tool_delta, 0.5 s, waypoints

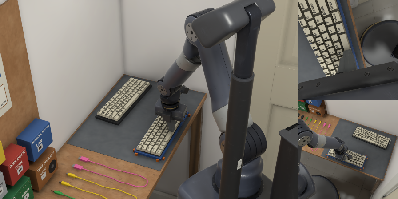R 67 1211 1454, 5 99 13, 91 0 -40, 0. Base. Camera 1252, -1 59 80, 100 2 0

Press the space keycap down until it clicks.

R499498478502501480541 B500500500
